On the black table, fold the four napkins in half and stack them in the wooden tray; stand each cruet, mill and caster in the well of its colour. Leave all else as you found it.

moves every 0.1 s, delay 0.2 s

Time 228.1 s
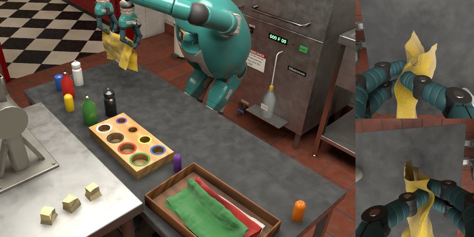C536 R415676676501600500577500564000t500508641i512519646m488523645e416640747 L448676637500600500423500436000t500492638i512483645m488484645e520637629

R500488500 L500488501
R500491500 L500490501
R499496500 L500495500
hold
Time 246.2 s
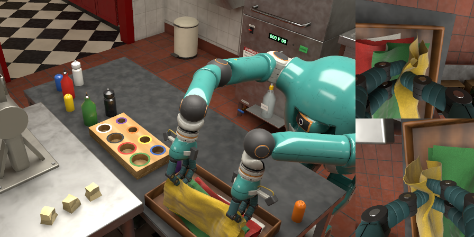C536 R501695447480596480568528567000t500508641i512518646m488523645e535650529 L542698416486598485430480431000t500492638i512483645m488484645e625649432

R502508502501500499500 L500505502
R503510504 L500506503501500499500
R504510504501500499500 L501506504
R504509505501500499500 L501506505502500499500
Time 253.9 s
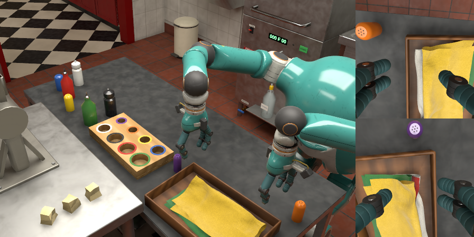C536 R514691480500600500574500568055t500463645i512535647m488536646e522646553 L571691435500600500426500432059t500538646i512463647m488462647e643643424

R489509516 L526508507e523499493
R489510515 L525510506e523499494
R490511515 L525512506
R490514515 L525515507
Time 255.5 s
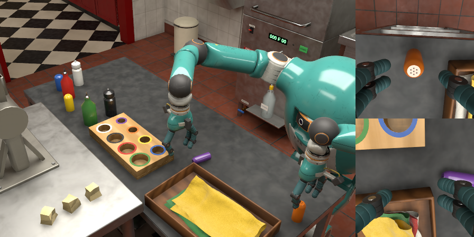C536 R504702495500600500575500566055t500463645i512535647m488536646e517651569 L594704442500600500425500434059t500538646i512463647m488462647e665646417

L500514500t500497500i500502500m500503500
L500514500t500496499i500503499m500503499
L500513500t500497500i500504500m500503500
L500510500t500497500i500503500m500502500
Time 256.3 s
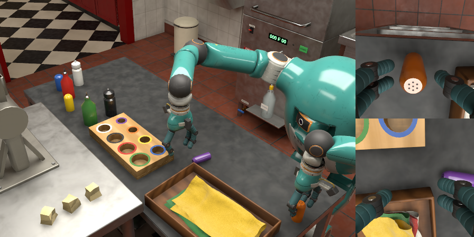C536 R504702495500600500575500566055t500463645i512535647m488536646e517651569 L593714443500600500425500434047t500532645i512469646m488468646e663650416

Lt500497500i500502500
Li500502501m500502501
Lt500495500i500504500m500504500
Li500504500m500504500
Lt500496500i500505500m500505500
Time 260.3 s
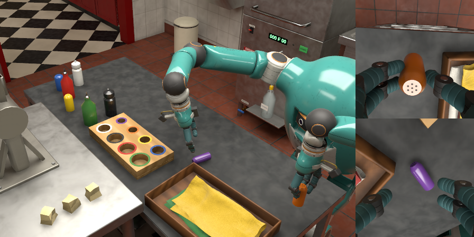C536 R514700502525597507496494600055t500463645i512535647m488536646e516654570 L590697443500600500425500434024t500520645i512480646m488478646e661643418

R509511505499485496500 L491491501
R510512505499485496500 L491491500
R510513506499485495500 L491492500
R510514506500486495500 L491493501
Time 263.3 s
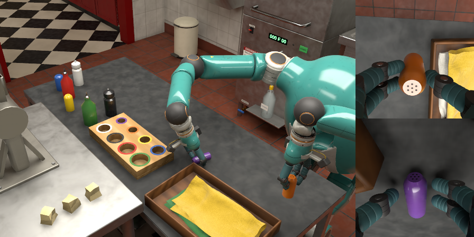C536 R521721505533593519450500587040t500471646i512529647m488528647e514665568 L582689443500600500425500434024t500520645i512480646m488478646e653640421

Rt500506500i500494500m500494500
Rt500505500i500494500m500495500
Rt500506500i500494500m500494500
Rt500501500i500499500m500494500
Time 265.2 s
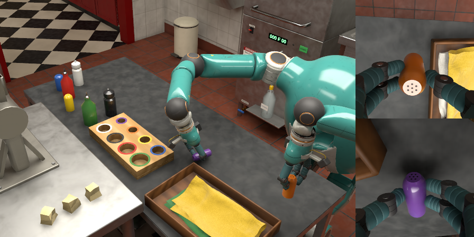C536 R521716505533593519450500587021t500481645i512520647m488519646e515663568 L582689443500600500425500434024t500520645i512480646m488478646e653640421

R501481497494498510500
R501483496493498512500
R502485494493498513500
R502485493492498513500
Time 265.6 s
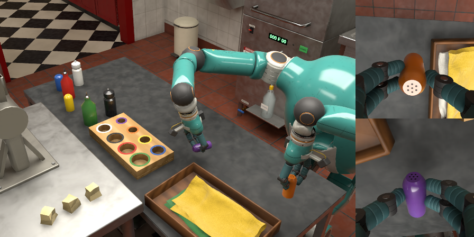C536 R520706504523596513449501586021t500481645i512520647m488519646e515658571 L582689443500600500425500434024t500520645i512480646m488478646e653640421

R502486492492498512500
R501488492492498512500
R501490491493498512500
R502492491493498512500
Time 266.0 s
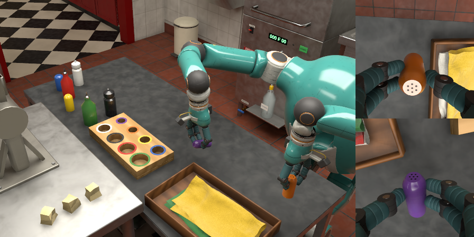C536 R521700501504600502446501584021t500481645i512520647m488519646e515653574 L582689443500600500425500434024t500520645i512480646m488478646e653640421

R502493491492498512500
R502495491491498512500e502493505
R502496491491499512500
R502496492492499512500 Li500508498m500509497
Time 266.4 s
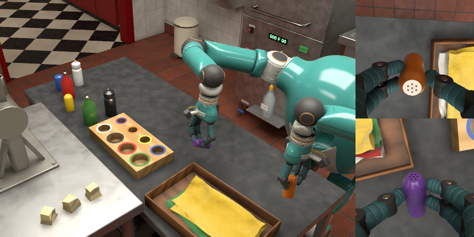C536 R521696497486599490444500583021t500481645i512520647m488519646e516651575 L582689443500600500425500434024t500520645i512480646m488478646e653640421

R503495491491498512500
R503497491491498511500
R502498491491498511500
R502498490491498512500
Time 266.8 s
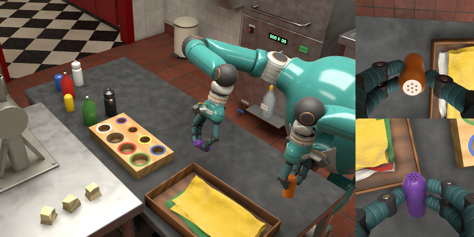C536 R522694493469592477442501581021t500481645i512520647m488519646e516649577 L582689443500600500425500434024t500520645i512480646m488478646e653641421

R502498489491499512500
R503498489492499512500
R503499489492498511500
R503499489491498511500
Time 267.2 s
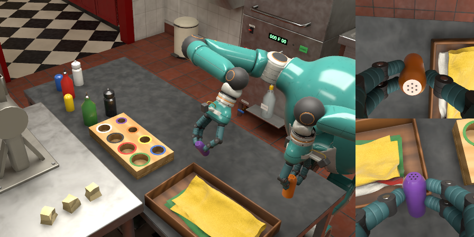C536 R522693488455582464440502580021t500481645i512520647m488519646e516650576 L582689443500600500425500434024t500520645i512480646m488478646e653641421

R503499488491498512500
R503499488491498512500
R503500487491498512500e500504489
R503500487491498512500
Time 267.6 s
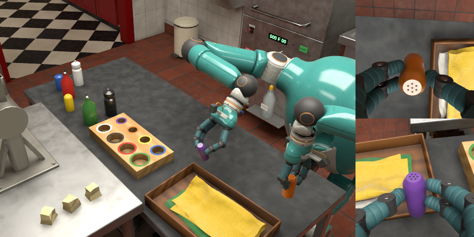C536 R523692483443567453437501578021t500481645i512520647m488519646e516652573 L582689443500600500425500434024t500520645i512480646m488478646e653641421

R503500486491498512500
R503500487491499511500
R502500489493499509500
R502500492495499507500
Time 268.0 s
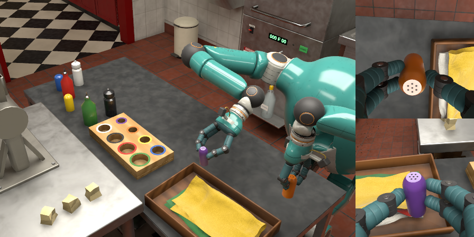C536 R524691477434549443435500576021t500481645i512520647m488519646e516655568 L582689443500600500425500434024t500520645i512480646m488478646e653641421

R501500496
hold
hold
hold
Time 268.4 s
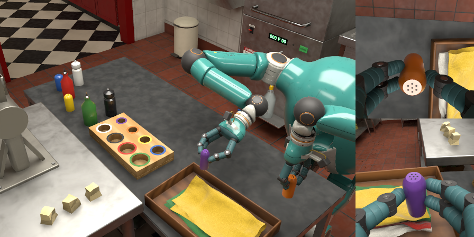C536 R525691473430538439434500575021t500481645i512520647m488519646e516658564 L582689443500600500425500434024t500520645i512480646m488478646e653641421

B500498500
B500496500
B500493500
B500489499
B500486499
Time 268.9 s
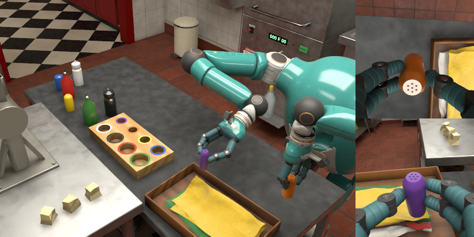C536 R525691474430538439434500575021t500481645i512520647m488519646e516658564 L582689444500600500425500434024t500520645i512480646m488478646e653641421

B500484499
B500481500
B500478499
B499476499
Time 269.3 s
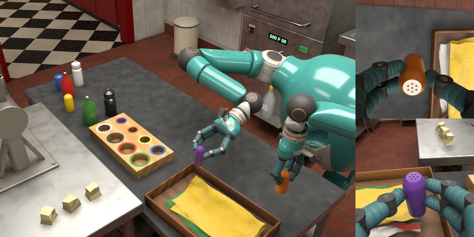C536 R521691478430538439434500575021t500481645i512520647m488519646e512658569 L578689448500600500425500434024t500520645i512480646m488478646e649641425

B499473499
B500471499
B500469499
B500467498
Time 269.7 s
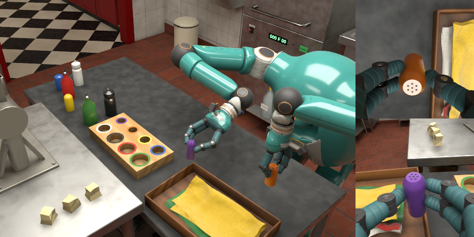C536 R514691486430538440435500576021t500481645i512520647m488519646e505658577 L571689456500600500425500434024t500520645i512480646m488478646e642641433

B500465498
B499464498
B499463499
B500462499
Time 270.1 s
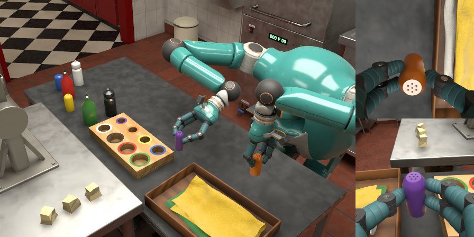C536 R504691497430538440435500576021t500481645i512520647m488519646e496658588 L561689467500600500424500435024t500520645i512480646m488478646e631641444

B500461499
B499461498
B499460498
B500460498
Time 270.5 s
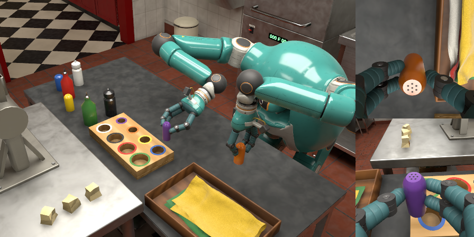C536 R493691510429538440435500576021t500481645i512520647m488519646e485658601 L549689480500600500424500435024t500520645i512480646m488478646e620641456

B500460498
B500461498
B499461499
B499462499
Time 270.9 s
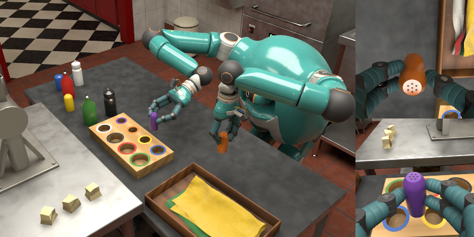C536 R481691524429538441436500577021t500481645i512520647m488519646e474658615 L538689493500600500424500435024t500520645i512480646m488478646e608641469

B500463499
B500465498
B500467498
B499468499
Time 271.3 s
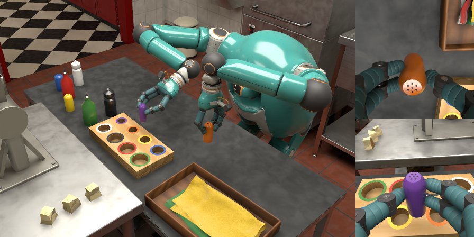C536 R470691537429538441436500577021t500481645i512520647m488519646e463658628 L527689506500600500423500436024t500520645i512480646m488478646e597641482

B499470499
R500500500 B500472499
B500474499
B500477499
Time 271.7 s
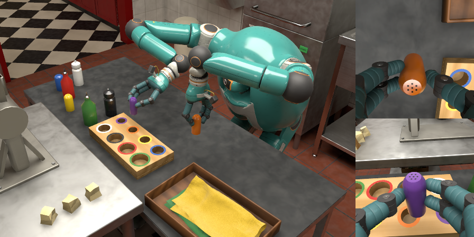C536 R461691548429538441436500577021t500481645i512520647m488519646e454658639 L517689517500600500423500436024t500520645i512480646m488478646e588641493

B500480499
B500483499
B500485499
B500488500
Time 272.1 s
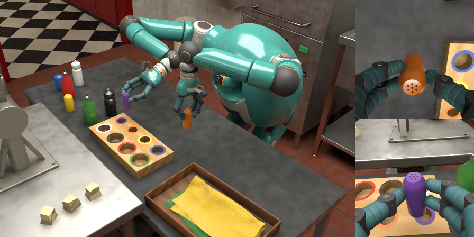C536 R454691557428538441437500577021t500481645i512520647m488519646e448658647 L510689525500600500423500436024t500520645i512480646m488478646e581641500

B500491500
B500494500
hold
hold
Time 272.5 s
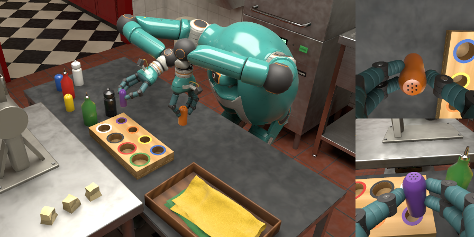C536 R450691561428538441437500577021t500481645i512520647m488519646e444658651 L506689529500600500423500436024t500520645i512480646m488478646e577641504

hold
R500502497
R498504495
R497507492
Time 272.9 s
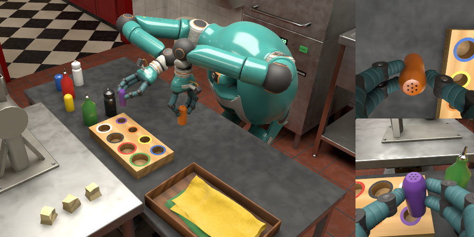C536 R450691561428538441437500577021t500481645i512520647m488519646e444658652 L506689530500600500423500436024t500520645i512480646m488478646e576641505

R498509490499500499500
R498511490
R497512492
R498512494499500500500
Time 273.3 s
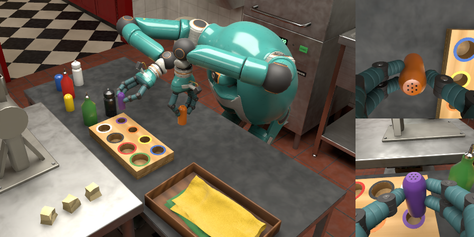C536 R449694558428538441437500577021t500481645i512520647m488519646e444660649 L506689530500600500423500436024t500520645i512480646m488478646e576641505

R499512496
R499512497
R498512498
R498511499500500499500
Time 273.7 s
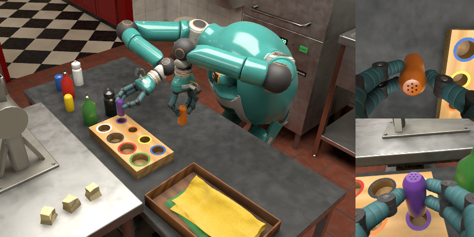C536 R448699555429538441437501577021t500481645i512520647m488519646e444663647 L506689530500600500423500436024t500520645i512480646m488478646e576641505

R499508500
R500504500
hold
hold
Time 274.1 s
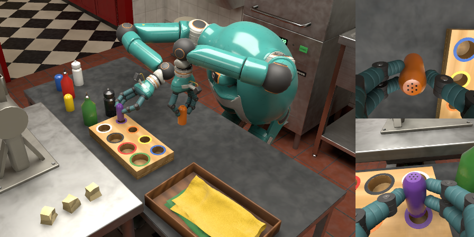C536 R448703555429538441437502578021t500481645i512520647m488519646e444666647 L506689530500600500423500436024t500520645i512480646m488478646e576641505

R501501502
R501501503
R500502502
R500502501
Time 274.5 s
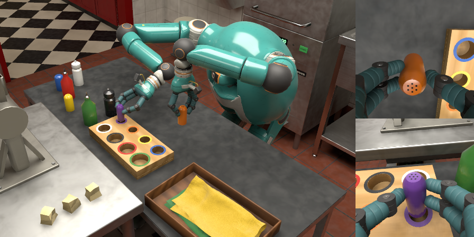C536 R448704555429538441437502577021t500481645i512520647m488519646e444667647 L506689530500600500423500436024t500520645i512480646m488478646e576641505

R500503500
R500503500
R500503500
R500503500
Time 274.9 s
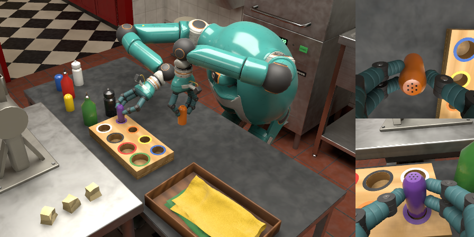C536 R448705555429538441437502577021t500481645i512520647m488519646e444667647 L506689530500600500423500436024t500520645i512480646m488478646e576641505

R500503500
R500503500
hold
hold
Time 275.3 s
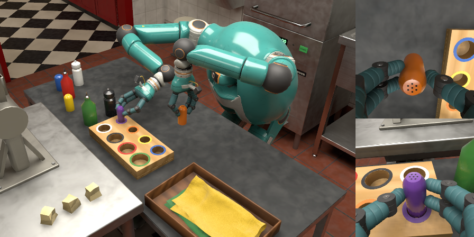C536 R448707555429538441437502577021t500481645i512520647m488519646e444668647 L506689530500600500423500436024t500520645i512480646m488478646e576641505

hold
R500502500
R500504500
R500505500
R500504500
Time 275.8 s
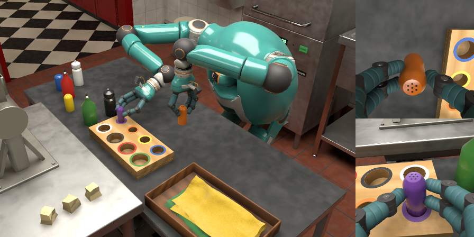C536 R448708555429538441437502577021t500481645i512520647m488519646e444669647 L506689530500600500423500436024t500520645i512480646m488478646e576641505

R500504500
R500504500t500511496i500490497m500491497
Rt500504499i500497499m500497499
Rt500499500i500501500m500501500
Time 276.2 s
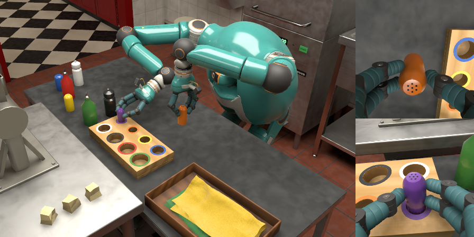C536 R448709555429538441437502577021t500481645i512520647m488519646e444670647 L506689530500600500423500436024t500520645i512480646m488478646e576641505

Rt500498500i500502500m500502500
Rt500497500i500503500m500503500
Rt500496500i500504500m500504500
Rt500489500i500510500m500511500
